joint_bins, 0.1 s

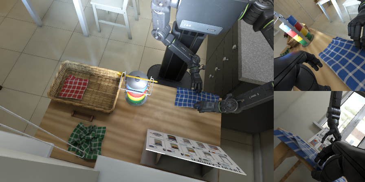R joints -14 0 -69 72 -106 -56 110, 253 133 0, 65 19 -74, 71 20 67, 17, tips 13 26 104, 20 55 105, 5 56 105, -8 34 55, -18 33 50. L joints 92 36 -146 97 -12 20 68, 402 144 72, 0 -2 -100, 13 99 -2, 45, tips 13 -10 104, 20 -68 105, 5 -68 105, -9 -34 55, -18 -33 50. Torso joints 774. Base. Camera 841 -185 1069, -42 -5 -91, -22 97 4

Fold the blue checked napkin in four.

128 128 128 128 128 128 128 63 128 128 128 128 128 128 128 128 128 128 128 128 128 128 128 128 128 128 128 128 128 128 145 128 128 128 128 128 128 128 128 128 128 128 128 128 128 128 128 128 128 128
